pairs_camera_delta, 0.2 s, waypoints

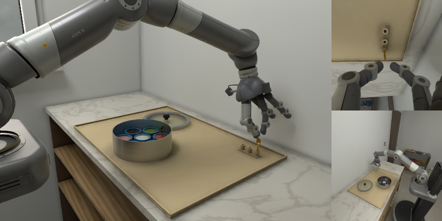R 309 63 882, 24 96 13, 79 -27 55, 14, tips 0 -20 176, 30 125 157, 0 18 178, -30 125 156. Base. Camera 1300, 1 -95 -32

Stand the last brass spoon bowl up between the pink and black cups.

position x=+0 y=+10 z=+4 grip=+1 thumb thumb_x=+0 thumb_y=+0 thumb_z=+0 index index_x=+0 index_y=+0 index_z=+0 middle middle_x=+0 middle_y=+0 middle_z=-1 ring ring_x=+0 ring_y=+0 ring_z=+0 | base forward=+0 left=+0 turn_left=+0.0
